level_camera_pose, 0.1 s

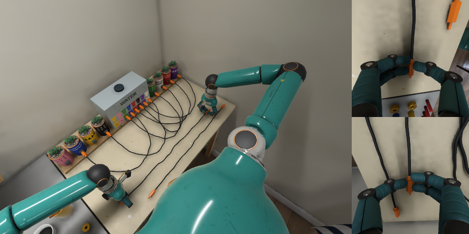R 166 770 593, 1 100 -1, -75 1 66, 6, tips 0 -14 130, 12 8 131, -12 11 131. L -225 770 137, 14 98 -12, 75 -18 -64, 5, tips 0 13 130, 12 -8 130, -12 -11 130. Base. Camera 786, -1 81 59, 100 2 0
R541693398501600499425501566006t500500500i500500500m500500500 L444692284514598488575482436005t500500500i500500500m500500500 B500500500

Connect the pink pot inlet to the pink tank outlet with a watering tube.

R540686398501600500422501563000t500503498i500496498m500496498 L444686286511599489573484434000t500483488i500513492m500513494
